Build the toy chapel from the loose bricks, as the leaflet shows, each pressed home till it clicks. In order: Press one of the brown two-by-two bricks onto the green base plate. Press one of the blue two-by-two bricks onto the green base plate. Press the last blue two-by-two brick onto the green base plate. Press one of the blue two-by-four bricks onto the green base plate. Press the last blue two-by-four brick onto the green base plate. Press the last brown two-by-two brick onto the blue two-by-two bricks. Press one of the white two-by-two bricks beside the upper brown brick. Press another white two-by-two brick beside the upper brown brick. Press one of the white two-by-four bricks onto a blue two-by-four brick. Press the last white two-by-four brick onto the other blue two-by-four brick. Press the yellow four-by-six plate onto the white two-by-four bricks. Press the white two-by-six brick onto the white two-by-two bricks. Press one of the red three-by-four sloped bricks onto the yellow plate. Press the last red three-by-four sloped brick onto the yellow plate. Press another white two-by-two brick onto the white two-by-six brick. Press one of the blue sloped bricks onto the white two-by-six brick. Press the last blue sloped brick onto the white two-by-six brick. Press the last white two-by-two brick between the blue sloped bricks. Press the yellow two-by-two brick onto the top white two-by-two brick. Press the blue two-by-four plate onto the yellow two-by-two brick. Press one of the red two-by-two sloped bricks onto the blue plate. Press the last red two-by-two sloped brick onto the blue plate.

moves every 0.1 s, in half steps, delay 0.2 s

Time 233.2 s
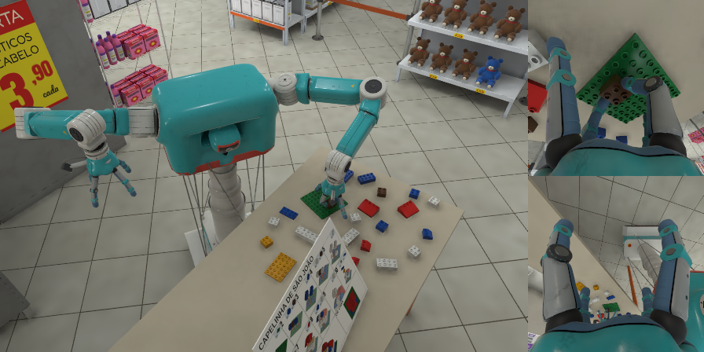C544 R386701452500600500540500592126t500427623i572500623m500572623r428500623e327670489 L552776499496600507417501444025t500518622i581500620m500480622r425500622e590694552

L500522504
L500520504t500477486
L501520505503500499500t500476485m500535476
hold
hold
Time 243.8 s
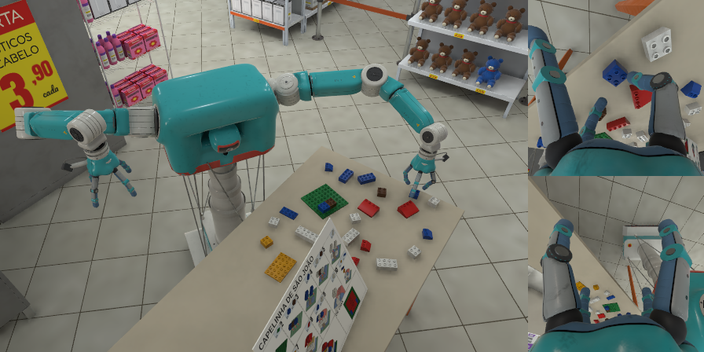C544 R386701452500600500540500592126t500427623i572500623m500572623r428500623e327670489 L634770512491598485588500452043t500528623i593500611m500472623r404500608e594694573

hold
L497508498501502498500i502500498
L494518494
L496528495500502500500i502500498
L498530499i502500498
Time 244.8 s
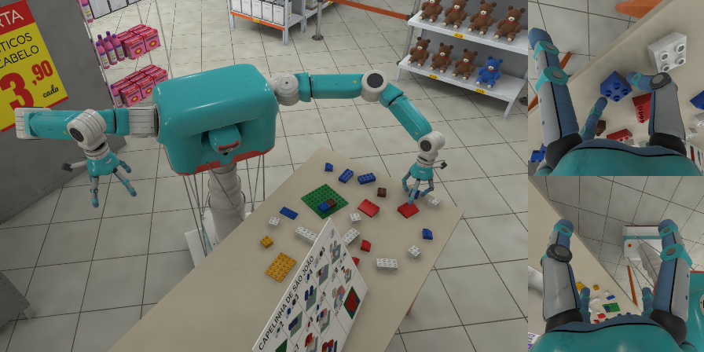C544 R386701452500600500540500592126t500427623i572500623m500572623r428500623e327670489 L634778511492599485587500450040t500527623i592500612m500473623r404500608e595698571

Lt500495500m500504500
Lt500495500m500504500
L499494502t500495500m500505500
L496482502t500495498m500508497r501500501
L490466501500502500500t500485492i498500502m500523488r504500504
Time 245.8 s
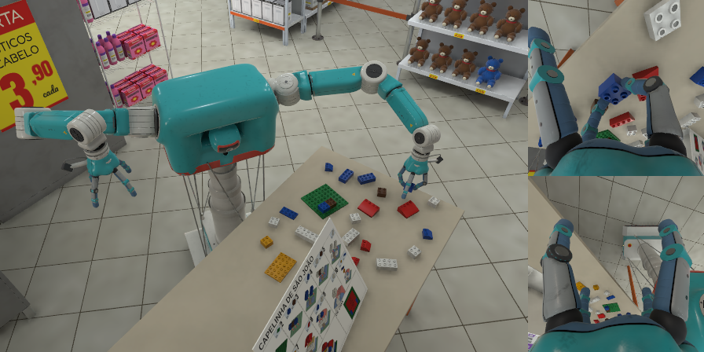C544 R386701452500600500540500592126t500427623i572500623m500572623r428500623e327670489 L625768510491599485584499446025t500518622i591500613m500479622r409500613e594692576

L379496492500522500500r506500504
L379498492499522502500r506500504
L379498492501520503500r506500503
L377498491502520501500
L379498492500522500500
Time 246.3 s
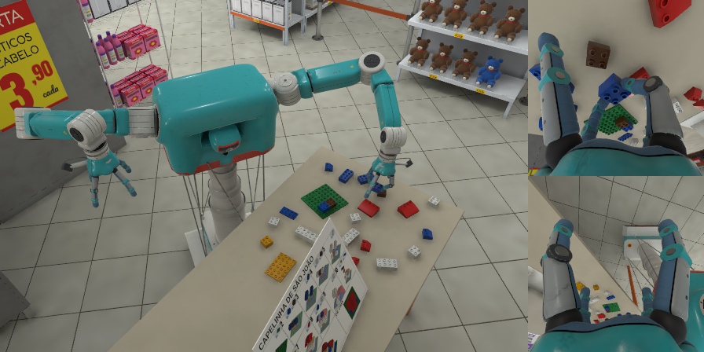C544 R386701452500600500540500592126t500427623i572500623m500572623r428500623e327670489 L593766508488599487572499431025t500518622i586500617m500479622r416500618e593687582

L386498492499520502500i499500501r504500502e500496469
L396500494499518502500
L426502495500514500500
L454504498500508500500
L478508501
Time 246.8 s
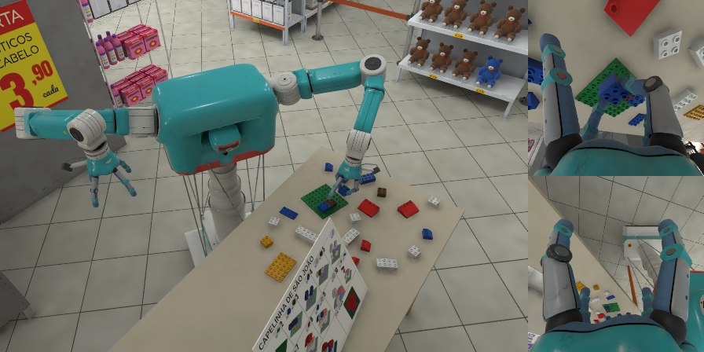C544 R386701452500600500540500592126t500427623i572500623m500572623r428500623e327670489 L563767505486599490559500419025t500518622i585500618m500479622r423500621e593686575

L493512500
L499508502
hold
L501498503500502500500
hold
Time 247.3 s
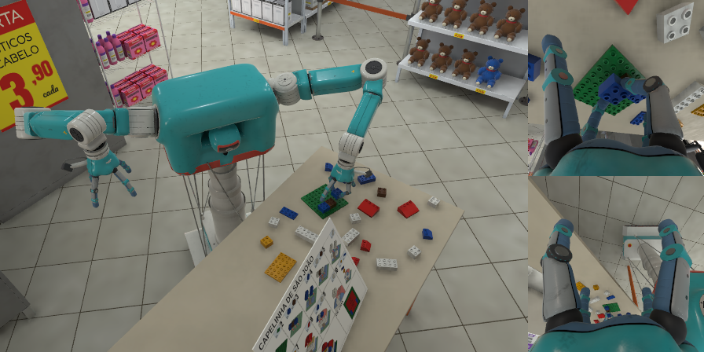C544 R386701452500600500540500592126t500427623i572500623m500572623r428500623e327670489 L559769505486599490557500418025t500518622i584500618m500479622r424500622e593688571

L500498500
hold
L503504499502500501500
L505510496503498502500
L504516498
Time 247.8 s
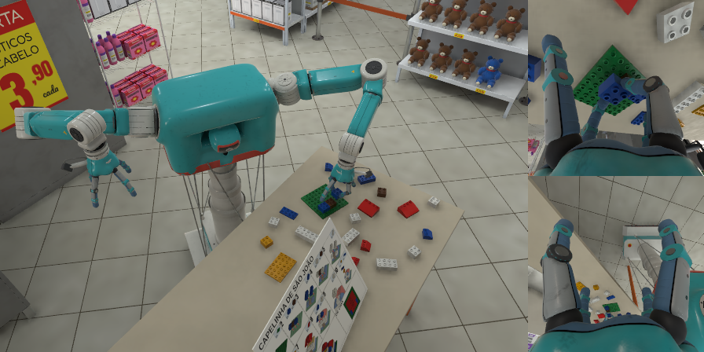C544 R386701452500600500540500592126t500427623i572500623m500572623r428500623e327670489 L559769505486599490556500417025t500518622i584500618m500479622r424500622e593688571

L500518500
L499518502
L498516499
L498512499
L497508501
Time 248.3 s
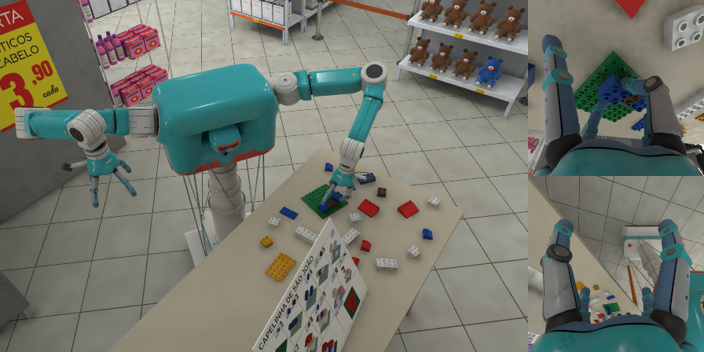C544 R386701452500600500540500592126t500427623i572500623m500572623r428500623e327670489 L560774505485599492557502418025t500518622i584500618m500479622r424500622e594690569

L500504500
hold
L502502501
L501506503
L501512503
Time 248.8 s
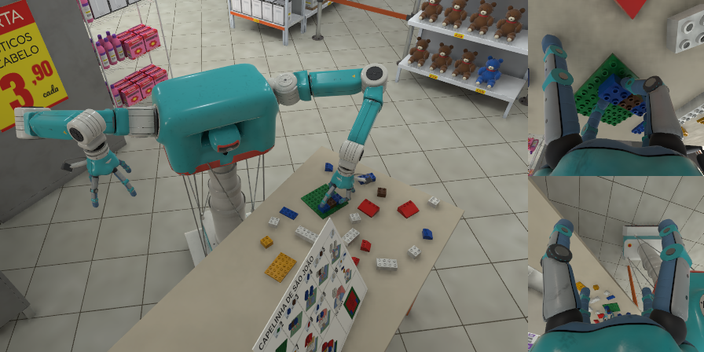C544 R386701452500600500540500592126t500427623i572500623m500572623r428500623e327670489 L559776504485598492557502418025t500517622i584500618m500479622r424500622e594691568

L500518504503500499500
L500520504
L501520505
hold
hold
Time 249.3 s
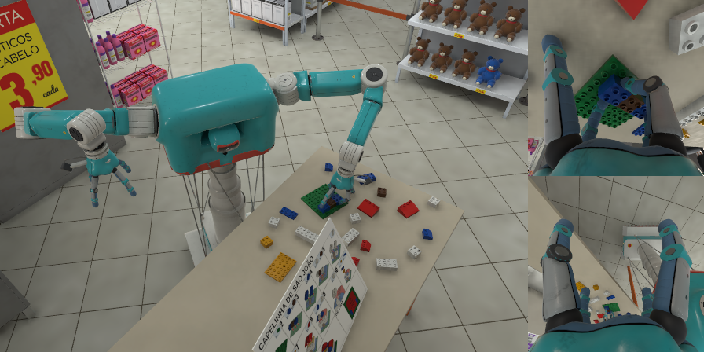C544 R386701452500600500540500592126t500427623i572500623m500572623r428500623e327670489 L559777504485599491557501418024t500517622i584500618m500479622r422500621e594692568

L500510504502500501500t500481489m500529483
L501504503500500500500t500493497m500511496r501500500
L501500503t500501500m500499500r499500500
L499496502t500502500m500498500r499500500
L500496500t500502500m500498500
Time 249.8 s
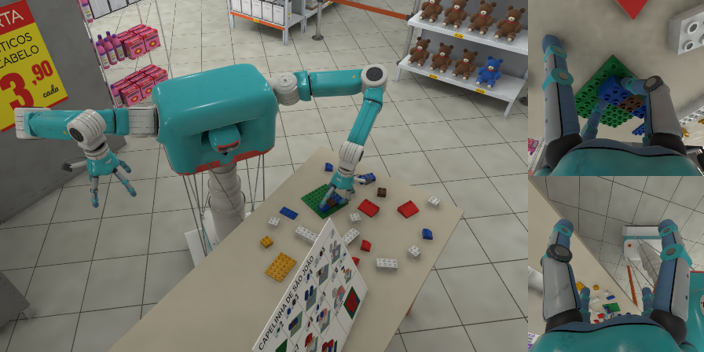C544 R386701452500600500540500592126t500427623i572500623m500572623r428500623e327670489 L559777504485598491557501418026t500518622i584500618m500479622r422500621e594692568

L500492500r501500500
L501480503
L502466508501498498500t500504500m500497500r499500499
L510464527502494497500t500506500i505500496r491500494
L519470549503488495500t500506501i505500497m500496501r487500492
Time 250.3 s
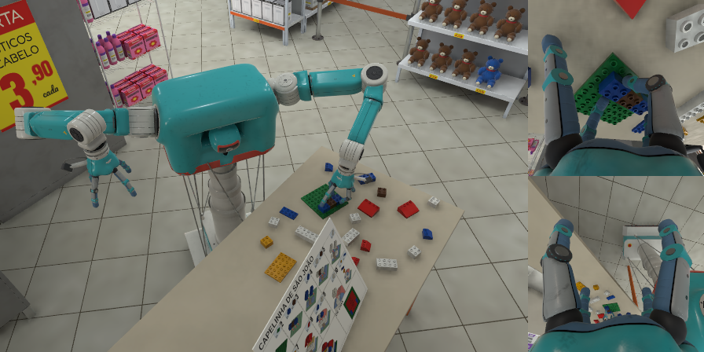C544 R386701452500600500540500592126t500427623i572500623m500572623r428500623e327670489 L560775505485599491557501418031t500521622i584500618m500476622r422500621e594691569

L534482579506480490500t500504501i509500493r486500491
L542492600508476486500i507500494r490500493
L544498606510476487500i505500496r494500495
L542498598511476490500t500501500i506500495m500499500
L531498572510482492500r497500497
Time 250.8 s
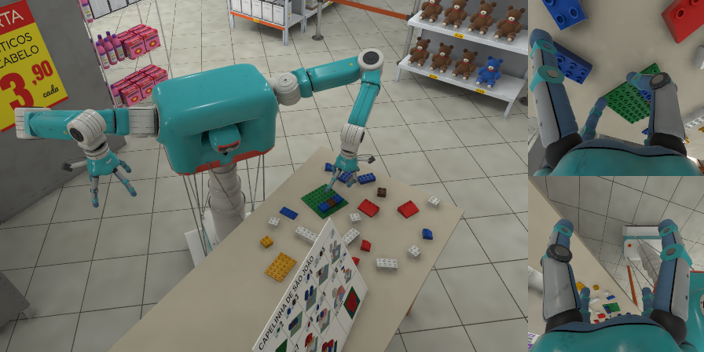C544 R386701452500600500540500592126t500427623i572500623m500572623r428500623e327670489 L566770520493600494567500426042t500527623i590500614m500472623r407500611e593685585

L519498546506490494500r498500498
L508498521
L503498507500498500500i501500499
Lr498500498
hold
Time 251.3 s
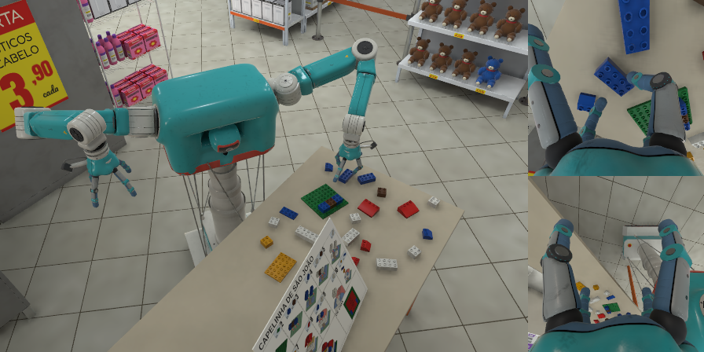C544 R386701452500600500540500592126t500427623i572500623m500572623r428500623e327670489 L573770537500600500577500436043t500528623i596500609m500472623r407500612e589682599

L499500502r498500498
L496506502500502500500r496500496
L496516502500504500500
L496524502
L499530502
L500526500
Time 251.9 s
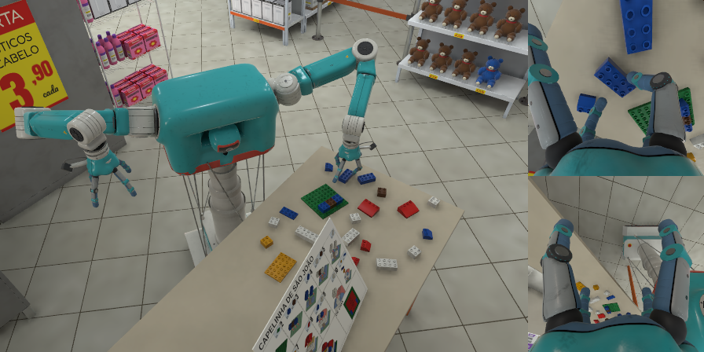C544 R386701452500600500540500592126t500427623i572500623m500572623r428500623e327670489 L573772537500600500576500435043t500528623i596500608m500471623r408500612e589682598

L502518501t500496500m500504500
L500510500t500495500m500505500
L500504500t500495500m500505500
L499502502t500495500m500505500
Lt500495500m500505500
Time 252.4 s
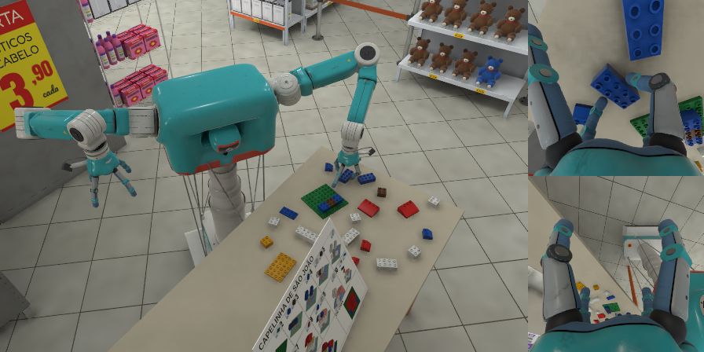C544 R386701452500600500540500592126t500427623i572500623m500572623r428500623e327670489 L573778537500600500576500435038t500525623i596500608m500474623r408500612e591685595

Lt500495500m500505500
L500494500t500499500m500501500
L500478500500502500500t500490495i498500502m500516493r497500497
L497462498500506500500t500480489i495500504m500529482r499500500
L491446492500520500500t500474483m500537473r502500502
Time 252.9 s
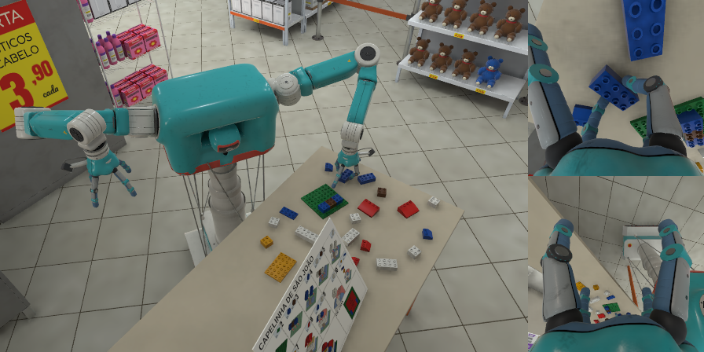C544 R386701452500600500540500592126t500427623i572500623m500572623r428500623e327670489 L573778537500600500576500435029t500521624i596500608m500478624r408500612e591685595

L484442483501538498500i495500504r504500503
L477458477501554498500i495500504r505500504
L473482472502564501500t500475484i495500504r505500504
L472494469502570501500i494500504r504500503
L472498469500572500500i494500504e508502456
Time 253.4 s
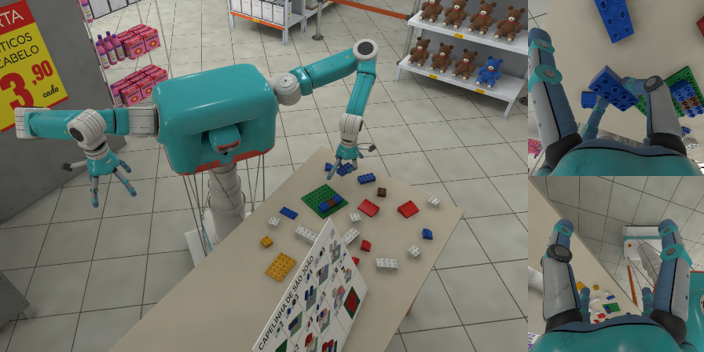C544 R386701452500600500540500592126t500427623i572500623m500572623r428500623e327670489 L570767534501600500557500418025t500518622i590500613m500480622r411500615e590682596

L473498472500572500500i494500504
L471496471500572500500i494500503
L471498471500570500500
L472498469500570500500
L471498471500572500500i496500502
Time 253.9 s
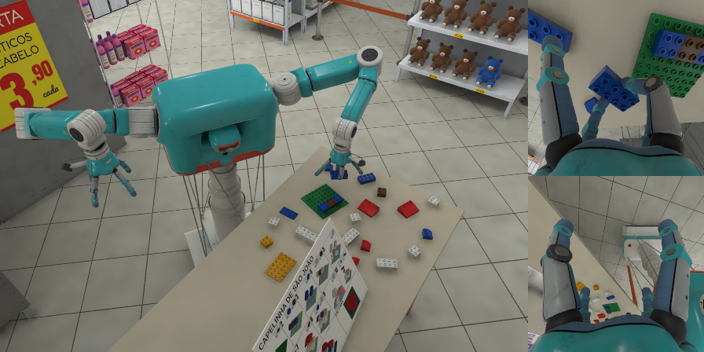C544 R386701452500600500540500592126t500427623i572500623m500572623r428500623e327670489 L562766526500600500494500400025t500518622i582500619m500480622r415500617e592684585

L471498471500572500500
L473498472500568500500
L474498473500562500500e496500456
L481500481500546500500
L487502490500528500500
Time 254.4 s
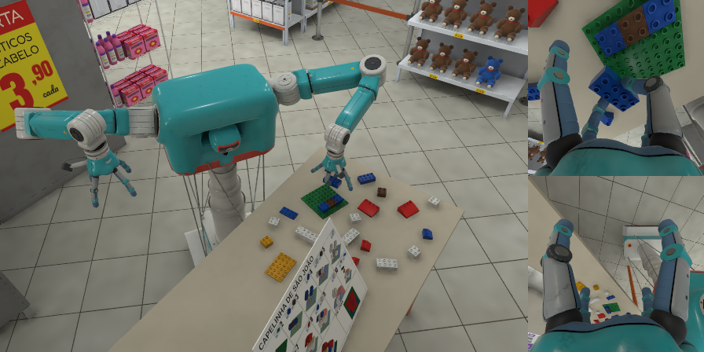C544 R386701452500600500540500592126t500427623i572500623m500572623r428500623e327670489 L555766518500600500435500424025t500518622i576500622m500480622r415500618e593686573

L495508497500514500500
L498512499
hold
hold
hold
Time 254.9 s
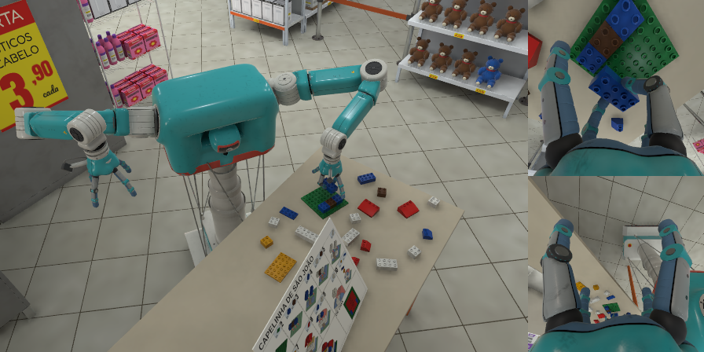C544 R386701452500600500540500592126t500427623i572500623m500572623r428500623e327670489 L552768515500600500418500443025t500518622i576500622m500480622r415500618e593687568

L501508503
L501516503
L499520502
L499518502
L500518500
